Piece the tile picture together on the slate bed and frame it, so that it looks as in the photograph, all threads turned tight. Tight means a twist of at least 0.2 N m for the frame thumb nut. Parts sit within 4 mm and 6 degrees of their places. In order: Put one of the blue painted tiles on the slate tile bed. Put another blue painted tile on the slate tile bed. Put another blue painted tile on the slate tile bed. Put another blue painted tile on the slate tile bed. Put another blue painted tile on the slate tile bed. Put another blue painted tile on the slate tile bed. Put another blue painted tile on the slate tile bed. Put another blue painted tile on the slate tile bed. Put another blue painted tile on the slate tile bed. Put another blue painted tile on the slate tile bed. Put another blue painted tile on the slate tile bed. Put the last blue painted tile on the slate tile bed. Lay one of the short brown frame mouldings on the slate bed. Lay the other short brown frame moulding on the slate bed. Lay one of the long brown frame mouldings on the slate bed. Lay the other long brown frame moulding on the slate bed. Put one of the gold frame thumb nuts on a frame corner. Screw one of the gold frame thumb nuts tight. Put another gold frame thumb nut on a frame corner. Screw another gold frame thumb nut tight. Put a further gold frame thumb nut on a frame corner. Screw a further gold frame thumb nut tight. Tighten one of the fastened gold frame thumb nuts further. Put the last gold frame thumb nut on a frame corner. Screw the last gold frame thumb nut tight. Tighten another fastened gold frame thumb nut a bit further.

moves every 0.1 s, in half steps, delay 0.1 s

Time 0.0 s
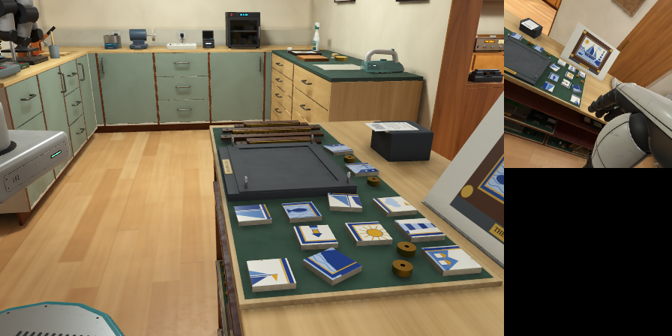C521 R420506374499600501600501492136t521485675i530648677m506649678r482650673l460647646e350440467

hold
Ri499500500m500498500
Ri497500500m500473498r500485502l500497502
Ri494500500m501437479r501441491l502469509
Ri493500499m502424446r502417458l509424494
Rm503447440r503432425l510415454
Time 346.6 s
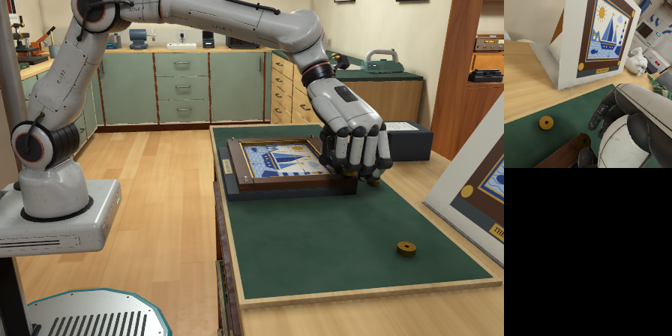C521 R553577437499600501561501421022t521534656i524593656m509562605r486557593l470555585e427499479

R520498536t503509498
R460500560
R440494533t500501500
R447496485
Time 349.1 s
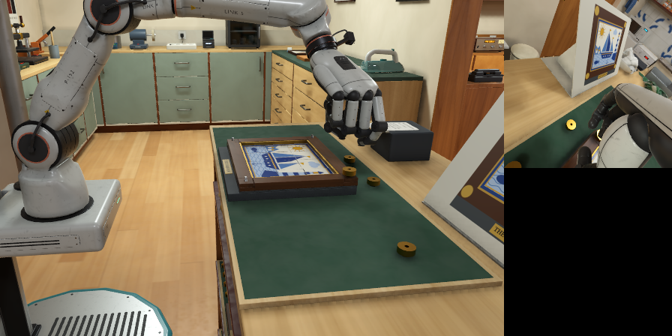C521 R556566463500600500549500413020t524537654i524596656m509562605r486557593l470555585e433503489

R518530591501516501500
R514536570501512501500
R510532548500506500500
R505522528500504500500
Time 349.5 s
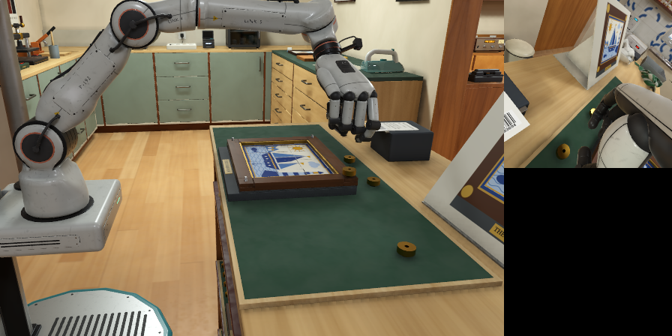C521 R560571479500600500540500408020t524537654i524596656m509562605r486557593l470555585e439508495

hold
hold
hold
hold
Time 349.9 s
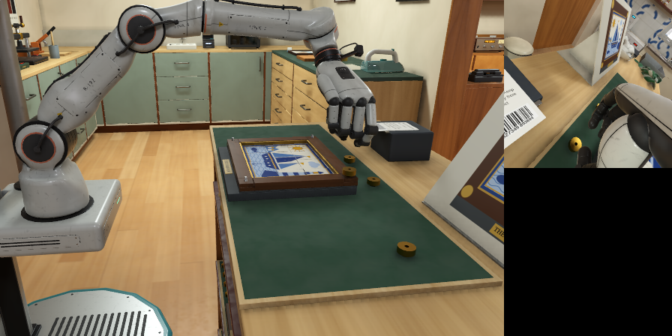C521 R561575483500600499538499407020t524537654i524596656m509562605r486557593l470555585e441510497

R499520501
R500540503
R500552503
R501544501501500499500
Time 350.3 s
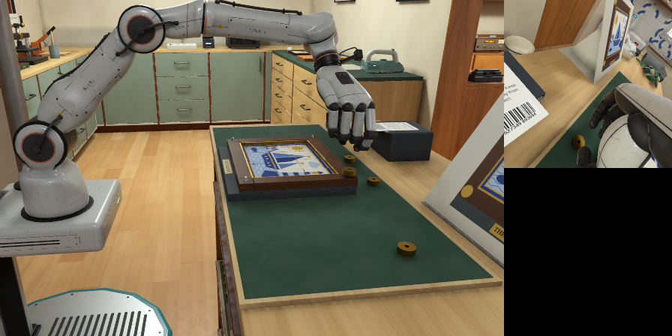C521 R561580483500600499538500408020t524537654i524596656m509562605r486557593l470555585e442511497

R499534501
R499522499
hold
hold
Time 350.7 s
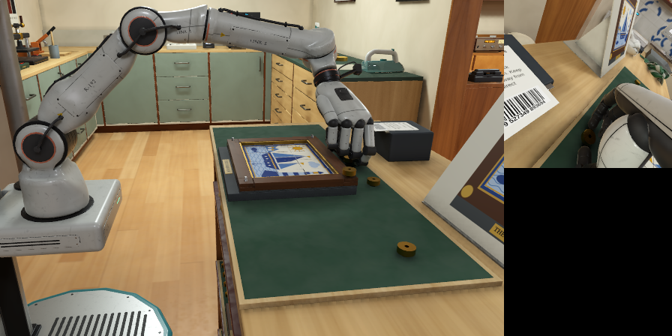C521 R562587484500600500538500407020t524537654i524596656m509562605r486557593l470555585e442511497

R497500500i499501501
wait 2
R499502499i499501501
Rt500503500i500498501
Rt501509500i501492501
R497504500t500512500i501489500
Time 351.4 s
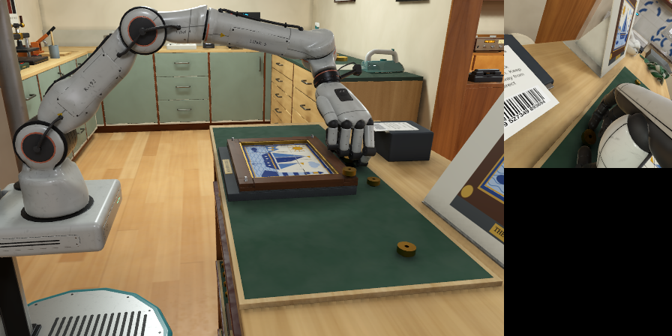C521 R562587483500600500538500408018t524539654i524595656m509562605r486557593l470555585e442511497

Rt500509500i501490500
Rt500498499i500499499m500500499r500500499l500500499
Rt501503496i501494496m500500496r500500496l500501497
Rt502510494i503488493m500500495l501501496
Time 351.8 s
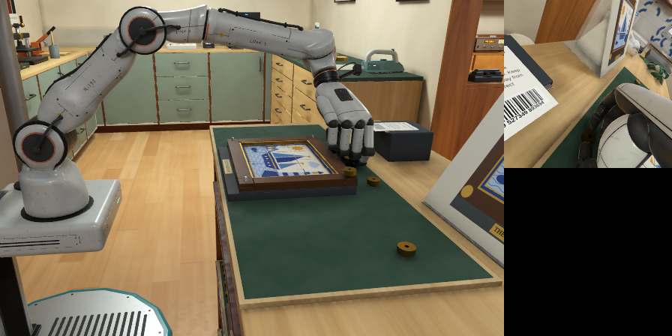C521 R562587483500600500538500407009t524544654i525589655m509562603r486557592l470556583e442511497

Rt501512494i502488494m500500495r500500496l501501496
Rt501514495i502485495m500500495r500500496l501501496
Rm500500496r500500496
Rm500500496r500501496l500501497
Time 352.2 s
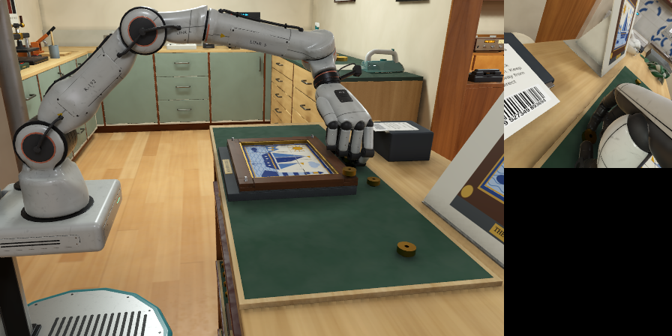C521 R562587484500600500538500408007t524546653i525587655m509562597r486557587l470557578e442511497

Rt502514495m500500496r500501496l500501497
Rm500500496r500501496l500501497
R497500500m500501496r499501496l500501497
R497494500
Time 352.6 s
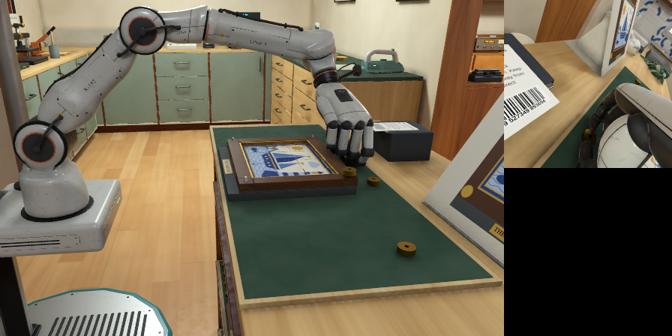C521 R562587484500600500538500408007t524546653i525587655m509562592r486558582l469558575e442511497

R497482500m500502498r499502498l500501498
R499464499
R499446499
R497430497m500500499r500502499
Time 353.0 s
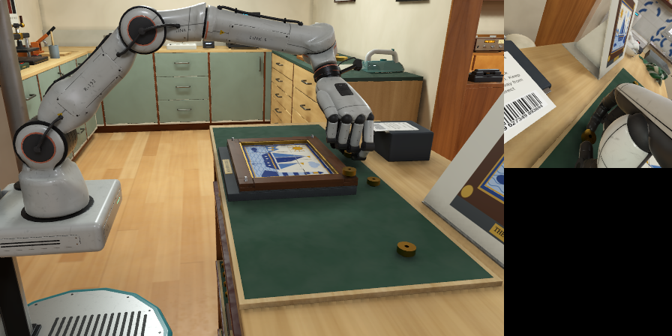C521 R562582484500600500538500408008t524546653i525587656m509564590r485560580l469560572e442511497

R493424496
R471442478500510500500
R442468456500524500500
R418484437501534501500
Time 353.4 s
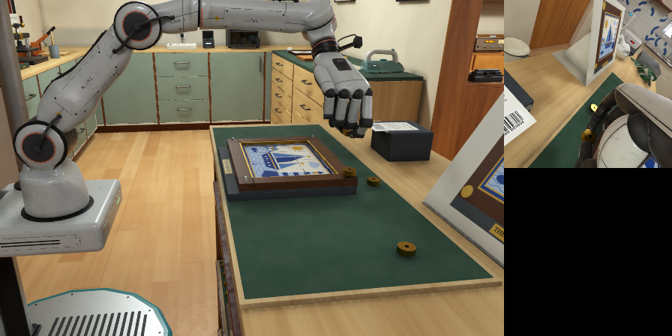C521 R555569479501600500530500405008t524546653i525587656m509564589r486561579l469560572e437506495

R403486427500540503500
R396490423500544503500
R393496423500546503500
R396498423498544504500
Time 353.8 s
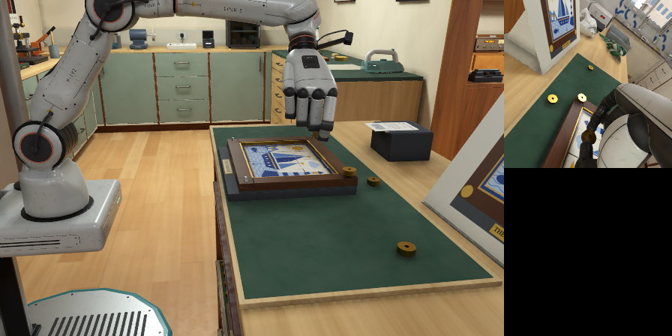C521 R537567465502600501503501400008t524546653i525587656m509564589r486561579l469560572e428499491

R396500423498544504500
R394504421498544504500
R396506423498544504500
R401512429500542506500
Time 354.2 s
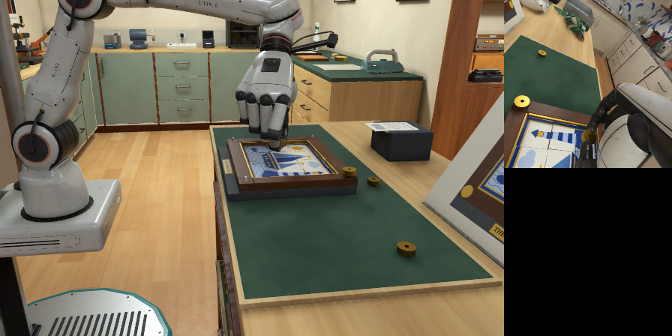C521 R514567449502600501471501404008t524546653i525587656m509564589r486561579l469560572e416493487

R411514436500538506500
R433514450498528504500
R454510466498520504500
R475506482
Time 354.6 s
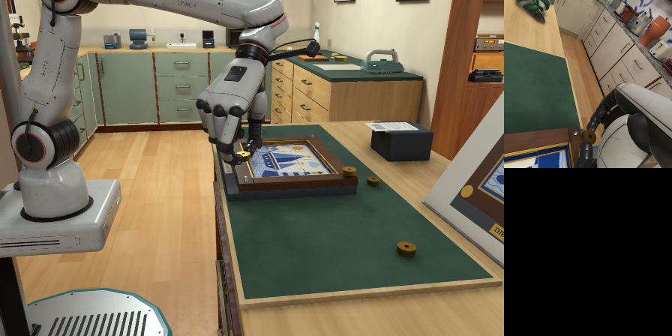C521 R498570437501600501449502414008t524546653i525587656m509564589r486561579l469560572e409490484

hold
R497500500
hold
hold
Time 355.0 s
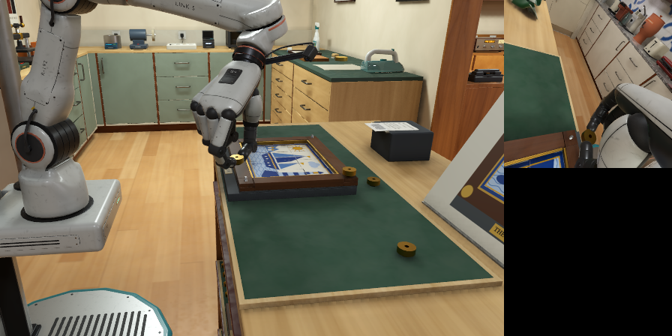C521 R496570436500600501447500415008t524546653i525587656m509564589r486561579l469560572e408490483

hold
R506506494
R514514489
R520518486
R517516486499502499500
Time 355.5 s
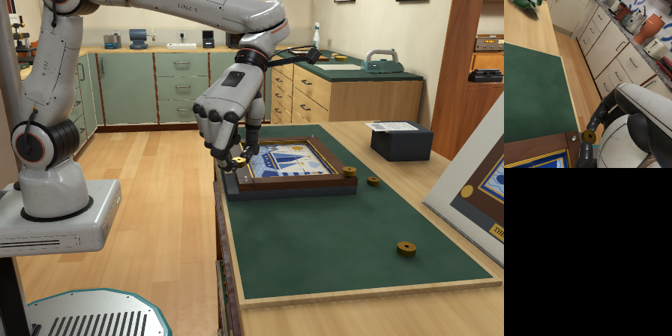C521 R497572435499600500447500415008t524546653i525587656m509564589r486561579l469560572e410491482

R509514492
R501514499
R499510501
R497506500
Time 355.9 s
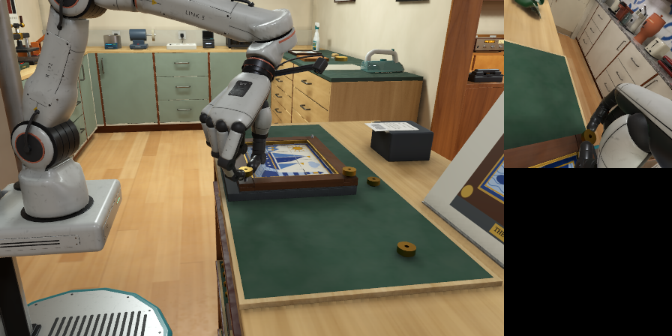C521 R500576433500600500446500416008t524546653i525587656m509564589r486561579l469560572e414492482

R497506500
R499506499
R499504499
hold
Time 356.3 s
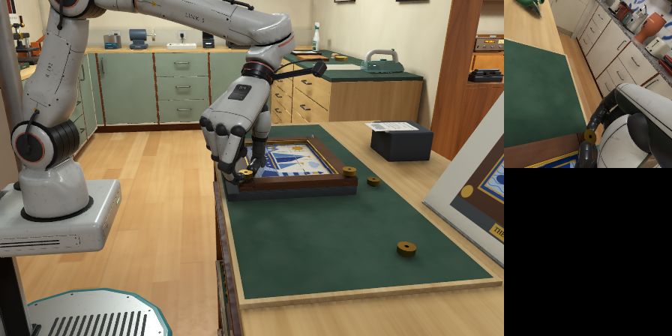C521 R500577433500600500446500416008t524545654i525586655m509564589r486561579l469560572e414492482

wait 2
R500502500t502511496i502489495
Rt501504499i501496499
Rt500499500i500501500
Rt500499500
Rt500498500i500501500
Rt500498500i500502500
Rt500496501i499503500
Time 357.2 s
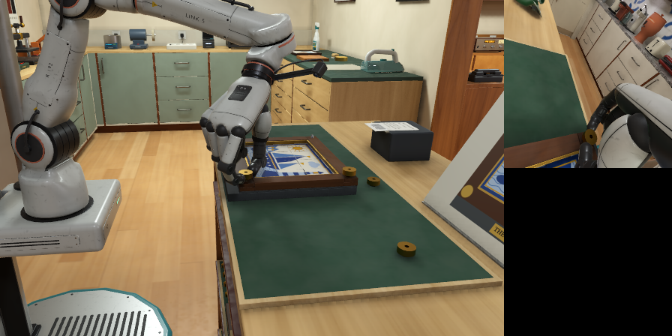C521 R500578433500600500446500416012t524543654i525589656m509564589r486561579l469560572e414492482

Rt500497500i499503500
Rt500499500m500499504r500499502l500499502
Ri500502500m500498509r501495505l501496504
Rm500497511r500499507l500498506
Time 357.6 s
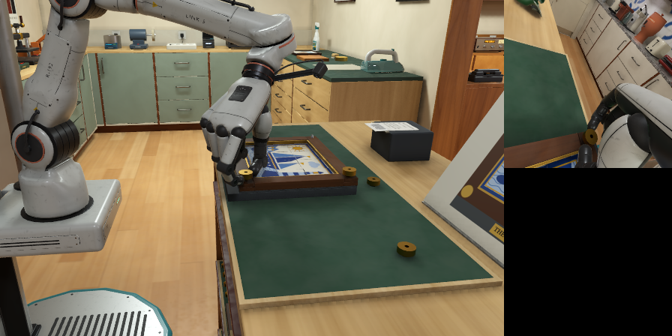C521 R500578433500600500446500416016t524540654i524592656m509563590r486561580l469559573e414492482

R497492500t500500501m500499510r500499505l501497505
R497488500m500500507r500499503l501499507
Rr499501505l501499506
Rm500501502r499501505
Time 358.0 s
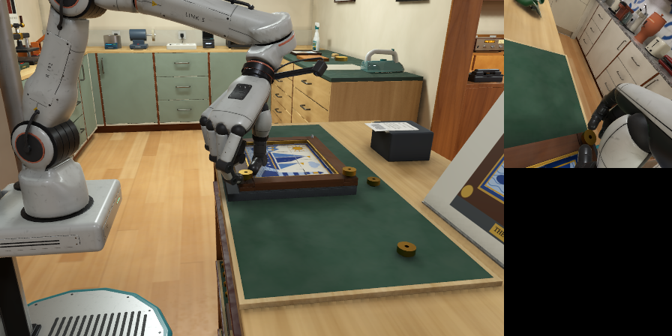C521 R500576433500600500446500416016t524540655i524593656m509561604r486557587l469555581e414492482

Rr500500503
Rr500499502
R504498502r500499502
R530498502
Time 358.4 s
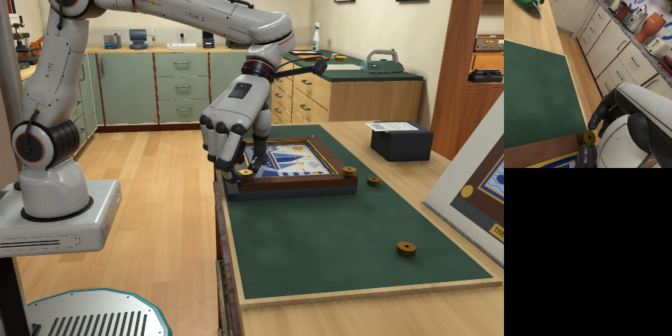C521 R500576433500600500446500416016t524540655i525593656m509562605r486558592l469555584e414492482

R548498501m500500501
R514500509i500500501
R467498520
R452496546
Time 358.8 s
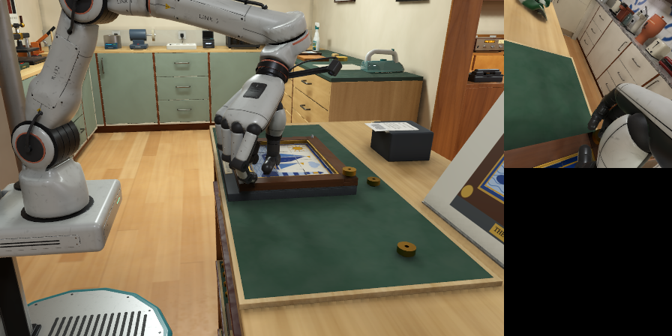C521 R505576434499600500446499416016t524540655i525594657m509562606r486557593l469555584e417493482

R459498561501500499500i499497499
R459498512i500492497
R454498447i501493498
R487500435i500499500
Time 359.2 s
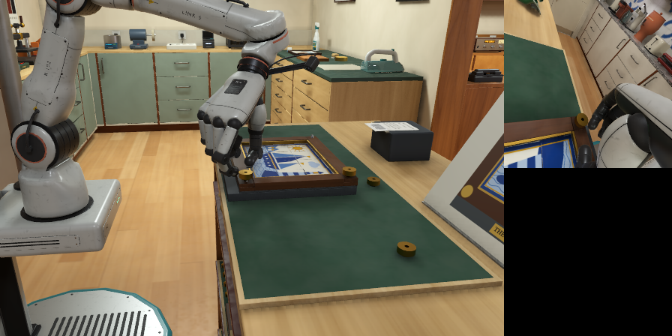C521 R497576440501600499446500416017t524540655i524594657m509562606r486557593l469555584e409490484

R529498458
R542500454t501500500
R537502440t505503499
R540502487t506509498
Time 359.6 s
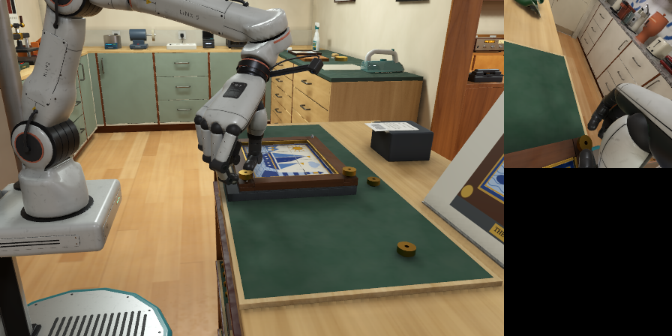C521 R499576430500600501447501415024t520532656i524593657m509562606r486557593l469555584e413492481

R541502552t503509497
R508498567t500502500
R467498543t499499500
R455498546
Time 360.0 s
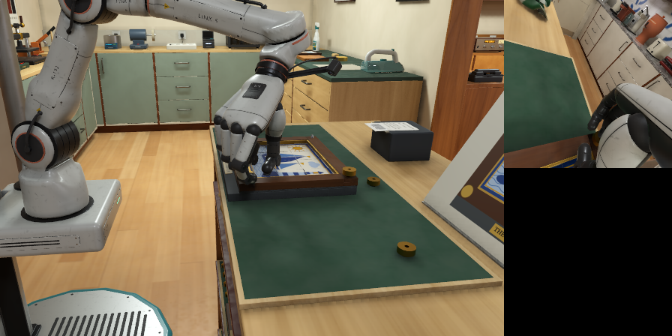C521 R505576434500600499446499416015t526541654i524594657m509562606r486557593l469555584e416493482

R460500560
R457500513i501492497
R454498447i501493497
R487498435i500499499
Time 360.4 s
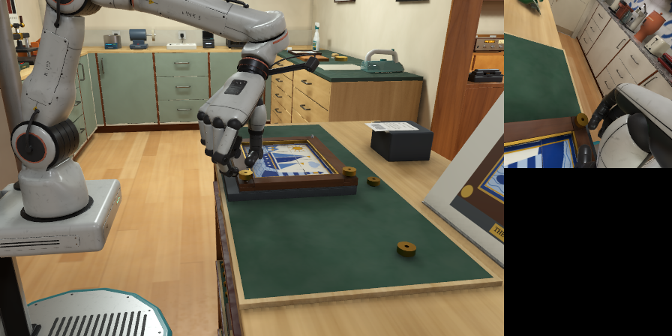C521 R497576440501600499446500416017t525540654i524594657m509562606r486557593l469555584e410490484

R531498457i500501501
R543500453
R537502440
R538504488t504508499
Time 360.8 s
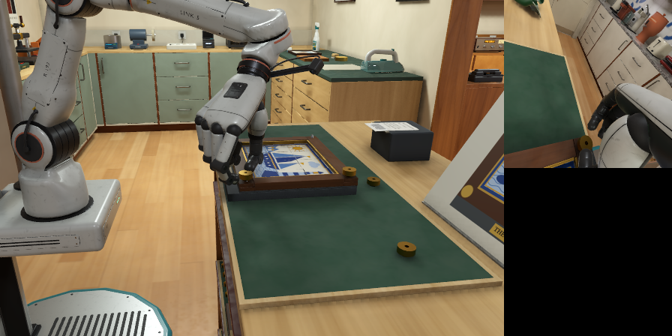C521 R499576430500600501447501415023t521533656i524593657m509562606r486557593l469555584e413492481

R541504552t502507499
R508498567t500501500
R466498546t499499500
R455498546
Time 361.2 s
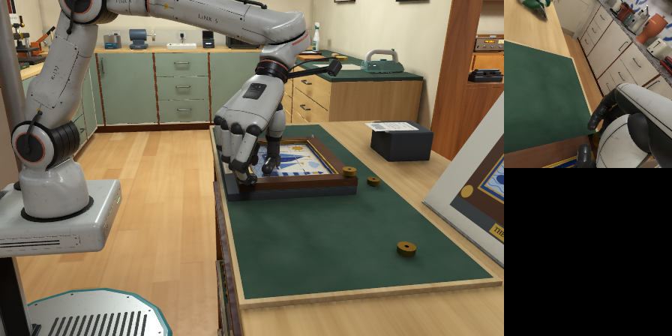C521 R506577434500600500446500416015t526541655i524593657m509562606r486557593l469555584e419494481

R460500560
R457500513i500492497
R454498447i501492497
R487498435i500498499
